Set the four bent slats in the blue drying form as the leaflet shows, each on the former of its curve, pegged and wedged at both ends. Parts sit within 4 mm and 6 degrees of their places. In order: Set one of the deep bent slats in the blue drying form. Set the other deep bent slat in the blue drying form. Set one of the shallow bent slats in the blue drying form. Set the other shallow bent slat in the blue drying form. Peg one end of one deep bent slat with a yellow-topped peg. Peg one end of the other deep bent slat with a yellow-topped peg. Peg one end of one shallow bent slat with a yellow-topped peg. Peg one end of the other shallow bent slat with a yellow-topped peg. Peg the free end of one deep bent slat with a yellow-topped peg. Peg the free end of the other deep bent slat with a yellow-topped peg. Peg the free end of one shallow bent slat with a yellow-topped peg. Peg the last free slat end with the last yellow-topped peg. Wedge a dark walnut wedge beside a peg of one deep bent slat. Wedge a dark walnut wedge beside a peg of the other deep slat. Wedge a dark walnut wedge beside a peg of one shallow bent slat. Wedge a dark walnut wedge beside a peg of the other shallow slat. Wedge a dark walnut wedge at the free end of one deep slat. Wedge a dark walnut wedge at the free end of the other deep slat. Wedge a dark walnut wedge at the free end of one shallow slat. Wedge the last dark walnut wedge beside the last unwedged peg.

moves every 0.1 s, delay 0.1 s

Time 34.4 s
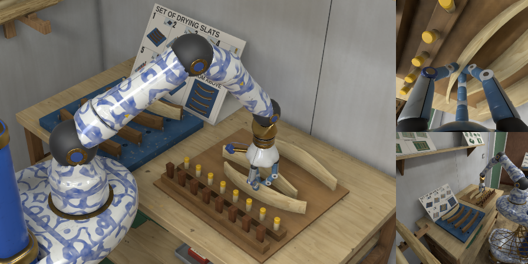C537 R546790581500600500563500578005t500484647i505504647m493504646e496669553

Ri489493493
hold
hold
R500491500
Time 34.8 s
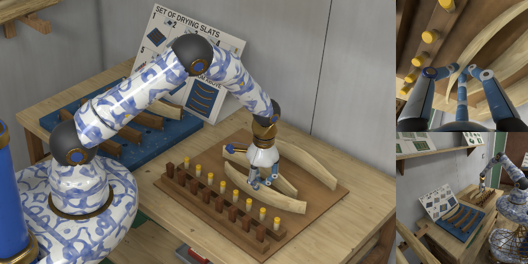C537 R546790581500600500563500578004t500485647i505504647m493504646e496669553

R500481500
R499466500e489482491
R498455501
R489456508
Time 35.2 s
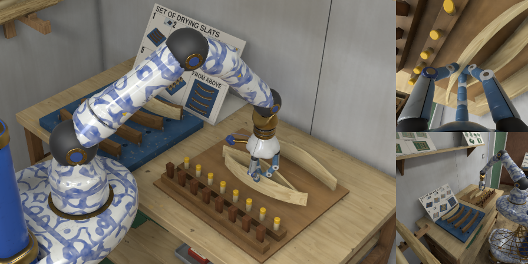C537 R546782581501600500563499578004t500485647i505504647m493504646e493664552

R477465519
R466480529499501501500
R459493534
R457499536
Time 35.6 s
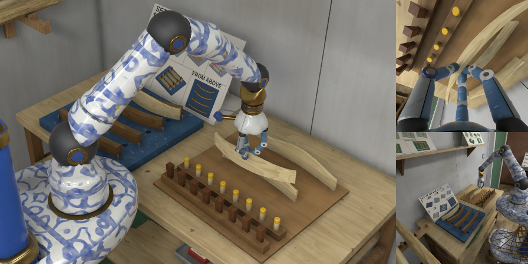C537 R538768588501600500563499577004t500485647i505504647m493504646e484655553

R457500536500501501500
R457500536
R456500536
R457499536500501500500
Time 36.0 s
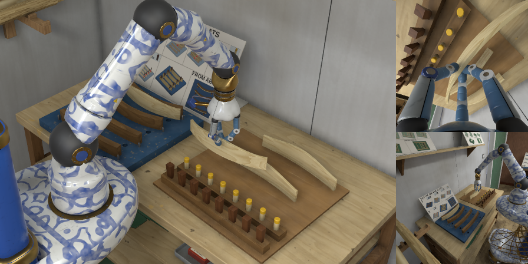C537 R517768605500600500564500576004t500485647i505504647m493504646e476651561

R457500536
R457500536
R457500536501501501500
R457499535
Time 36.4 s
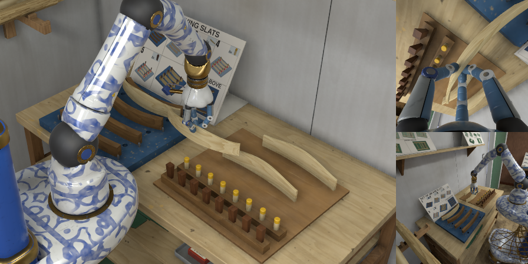C537 R500768621501600500565500576004t500485647i505504647m493504646e468650569

R457499535500501501500
R457500536
R457500536500501500500
R457499535500501500500
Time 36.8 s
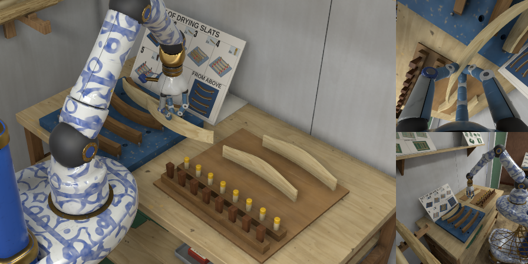C537 R482768636500600499566500575004t500485647i505504647m493504646e461652578

R457499535
R457500536500501500500
R457500536e485514521
R457499536500501501500e486515521
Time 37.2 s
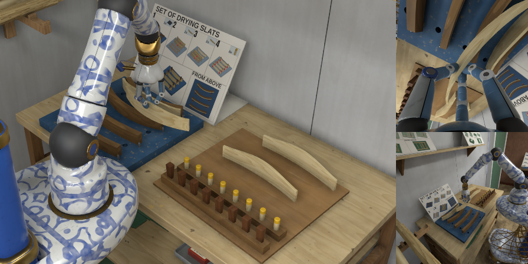C537 R464768652501600499568500574004t500485647i505504647m493504646e453656587

R458500535
R459503534500501500500
R463506531
R475511521
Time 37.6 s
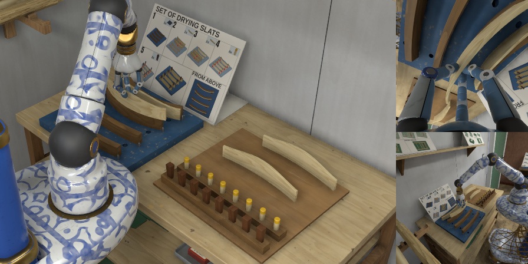C537 R446769667501600498569501573004t500485647i505504647m493504646e446663597

R488514510
R497509503
R500503500
hold
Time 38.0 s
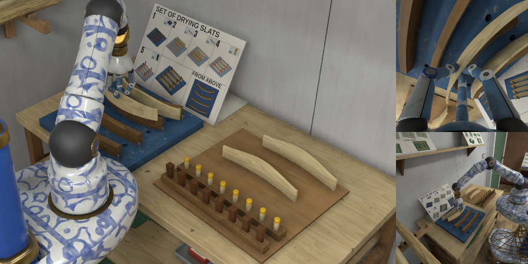C537 R441773671501600498568501573004t500485647i505504647m493504646e442669602

hold
R500499500
hold
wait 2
R501508501500500501500t500508496i491494494m508495495
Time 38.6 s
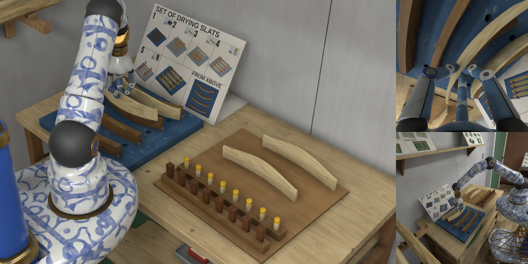C537 R441773671501600499568501573004t500485647i505504647m493504646e442669602

R503516502t500507497i493495495m506496496
R504523503501500501500t500506498i494495497m505496497
R504524503501499501500t500505498i495496497m504497497
R503520502m504497498
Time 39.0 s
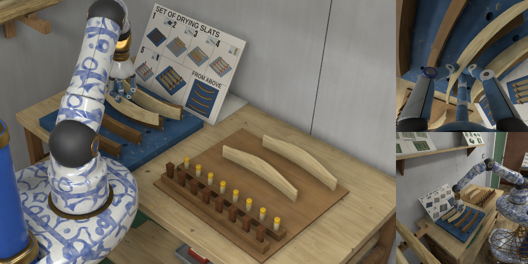C537 R442779672500600499568501573005t500485647i505505647m493505646e443673604

R502514502t500504498i496496497m503497498
R501507500t500503498i499498498m500499498
Rt500499499i506502499m495502499
Rt500497500i510504500m491504500
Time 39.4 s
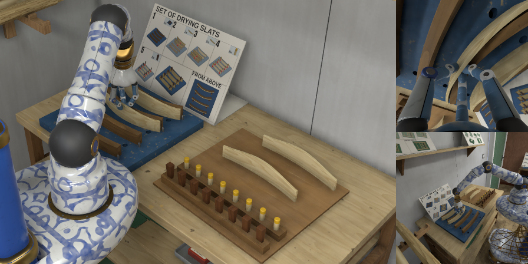C537 R443786673499600499568501574005t500484647i506505647m493505646e444677606

Rt500497500i511505500m491504501
Ri509504501
Ri504502501m497502501
Ri501500500
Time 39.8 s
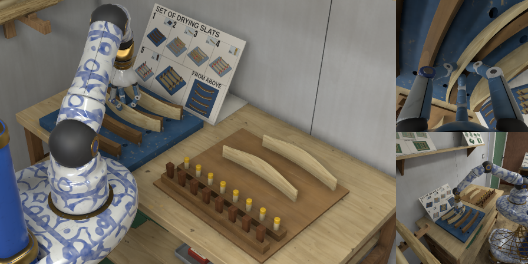C537 R443786673499600499568501574021t500481647i516509646m484509646e444677606

hold
hold
R500493500
R501485500500501500500t500497500i502501500m498501500
R503477498500502500500t500496500i503502500m497502500
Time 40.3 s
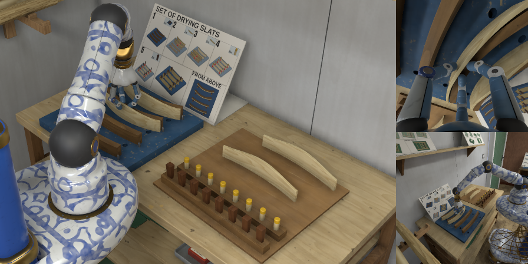C537 R443784673499600499568501573023t500481647i517510646m483510647e444676606

R508474496500505500500
R516481494500511500500
R524491491500516500500
R528498489499518500500
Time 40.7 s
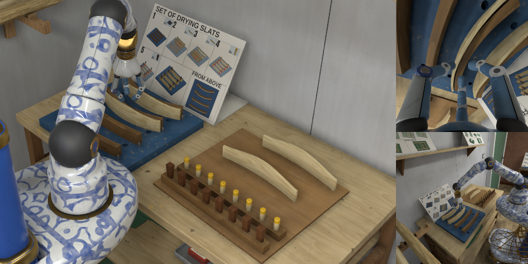C537 R447776671499600500574501567029t500477647i519511646m480512647e445670602

R528500489499519500500
R529500489500519500500
R528500489500519500500
R529500489500519500500
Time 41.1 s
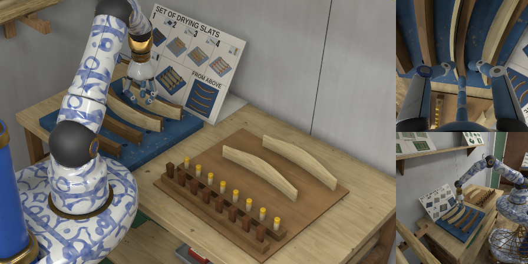C537 R458775667499600500589501545030t500477647i520511646m480512647e449668599

R528500489500519500500
R528499489500519500500
R528499489500518500500
R528500489499518500500
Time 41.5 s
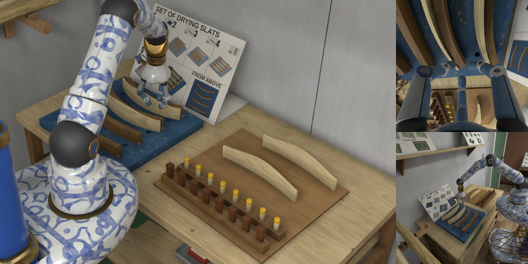C537 R472775661499600501599501515030t500477647i520511646m480512647e452666597

R529501489499519500500
R528500489500519499500
R528500489500519499500
R528500489500518500500
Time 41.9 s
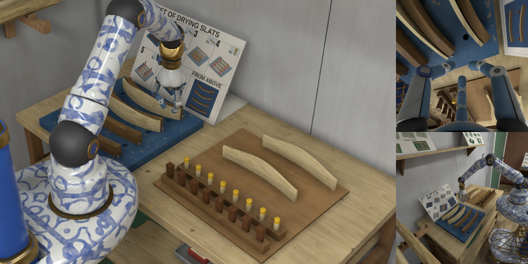C537 R484775656500600501599500487030t500477647i520511646m480512647e456666596

R528500489499519500500
R528500488499519500500
R528500489500519500500
R529500489500518500500
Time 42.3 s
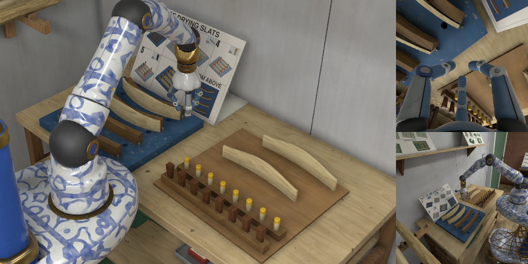C537 R495775651499600500592501460030t500477647i520511646m480512647e460667594

R529499489500518500500
R528500489500519500500
R528500489500519500500
R528500489500519500500
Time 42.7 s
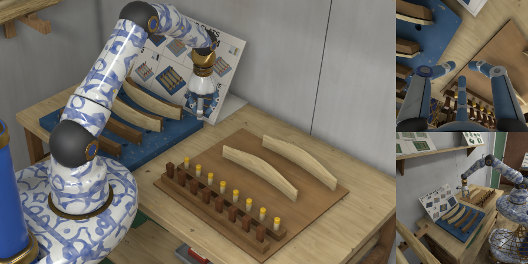C537 R506775647499600500580501439030t500477647i520511646m480512647e464668593

R528500489501518500500
R528500489502518501500e515505493
R528500488502519501500e516505493
R528499489502519501500
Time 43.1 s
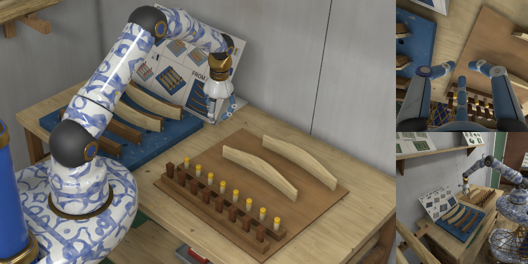C537 R519775642499600502557503418030t500477647i520511646m480512647e469671592

R528499489502519501500
R528500489502518501500
R528500488502518501500
R528500489502518501500
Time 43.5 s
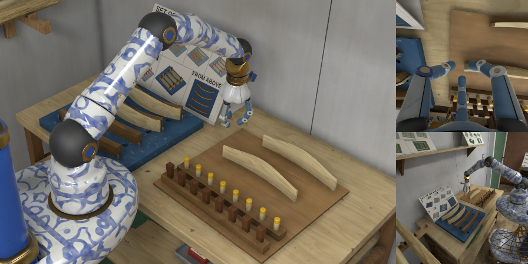C537 R531775637498600506533506406030t500477647i520511646m480512647e475674589

R528500489502519500500
R528500489503519500500
R527499488503519500500
R528500488502518500500
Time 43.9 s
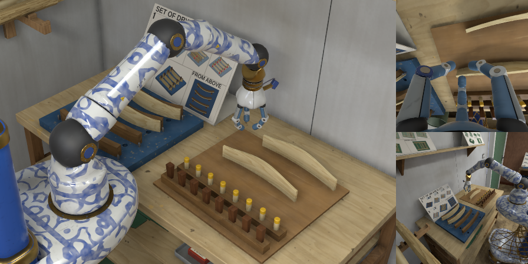C537 R541775633499600509509509401030t500477647i520511646m480512647e481677587

R528500489502518500500
R527500489503518499500
R527500488503519499500
R527500489502519499500
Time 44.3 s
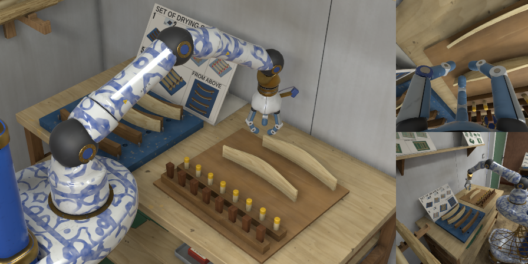C537 R553775628502599512482512402030t500477647i520511646m480512647e486681585

R528500489502519499500
R528500489502518499500
R527500488502518499500
R527500489502518498500
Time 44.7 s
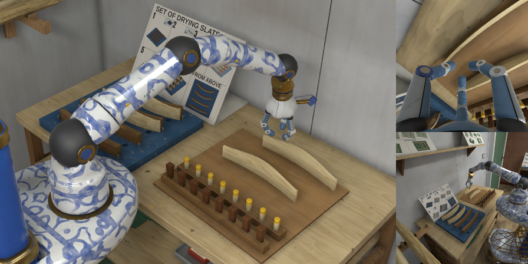C537 R566775623508599514454516413030t500477647i520511646m480512647e491686583

R527500490503519498500
R527504489502519499500
R525509490502517499500
R517514493501511499500
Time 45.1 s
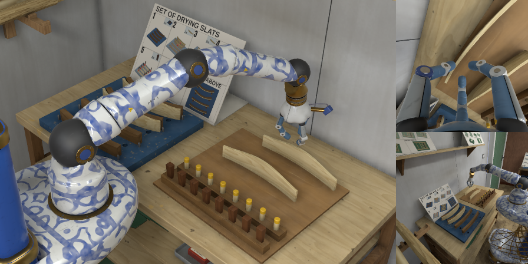C537 R576776619513598514434519427030t500477647i520511646m480512647e496693580

R509515497501506499500
R503510499
hold
hold
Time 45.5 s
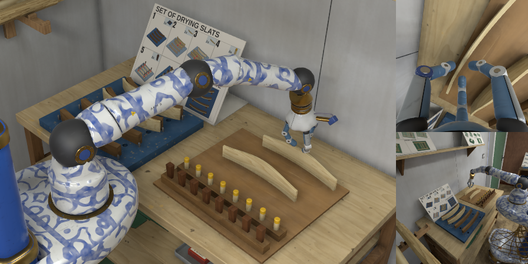C537 R581781617515598514427521435030t500477647i520511646m480512647e498700579

hold
hold
R500504500
R500509500
R500515499
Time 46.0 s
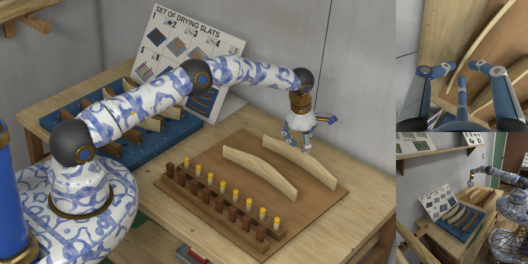C537 R581782617516598514427521435030t500477647i520511646m480512647e498700579

R500518499
R500517500
R500512500
R500506500
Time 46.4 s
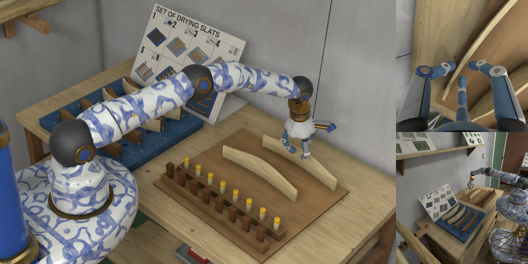C537 R581788617515598514427521435030t500477647i520511646m480512647e499704579

hold
hold
Rt500503500i498499500m503498500
Rt500505500i496498500m505497500
Rt500505500
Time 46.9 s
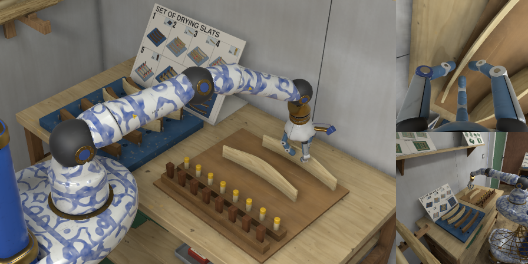C537 R581790617516598514427521435029t500478647i519511646m480511647e499705579

R500500500t500505500i496498500m505497500
Rt500505500i496498500m505497500
Rt500505500i496498500m505497500
Rt500505500i496497500m505497499
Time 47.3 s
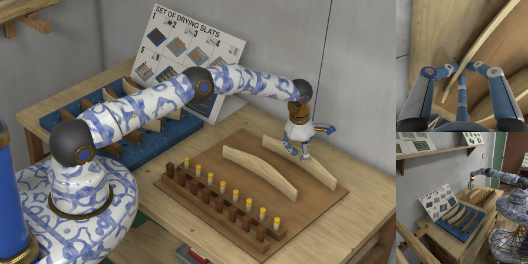C537 R581790617516598514427521435017t500484647i515509647m486508647e499705579

Rt500499500i496497500m506496499
Rt500499499i496497500
Ri495497499m505496499
Ri495497499m505496499
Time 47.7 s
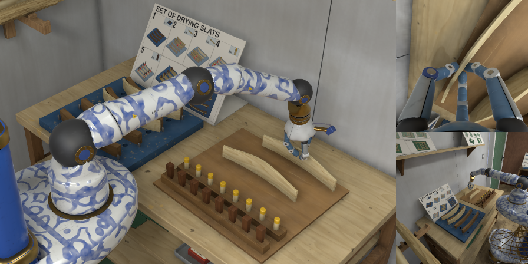C537 R581790617516598514427521435011t500484648i512507647m490507647e499705579

Ri495497500
Ri496497500
Ri499499499m502498499
Rt500506498i495497496m506496496
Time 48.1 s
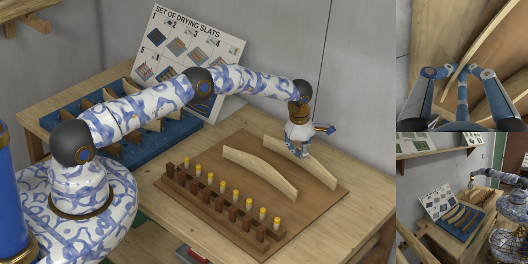C537 R581790617516598514427521435007t500482647i508505647m494504647e499705579

Rt500509496i491495493m510494493
Rt500511495i489493493m512493492
hold
Ri490494494
